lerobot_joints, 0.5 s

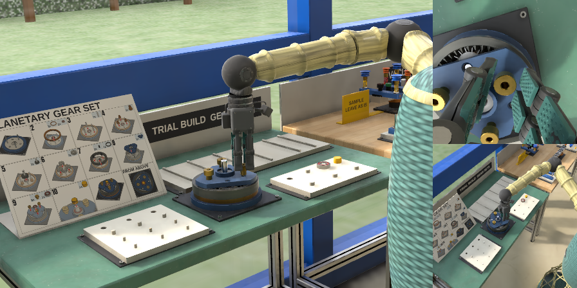R joints 110 48 75 112 -77 -85 20, 680 -176 114, 0 1 -100, -67 74 0, 31. Torso joints 559. Camera -224 1076 615, 59 -75 -28, -79 -61 -6
{"j1.pos": 110.1, "j2.pos": 48.0, "j3.pos": 75.2, "j4.pos": 112.4, "j5.pos": -77.4, "j6.pos": -84.9, "j7.pos": 19.9, "grip.pos": 27, "t1.pos": 559.4}

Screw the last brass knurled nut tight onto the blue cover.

{"j1.pos": 106.9, "j2.pos": 48.4, "j3.pos": 79.0, "j4.pos": 112.5, "j5.pos": -79.1, "j6.pos": -87.2, "j7.pos": -38.3, "grip.pos": 27, "t1.pos": 560.9}
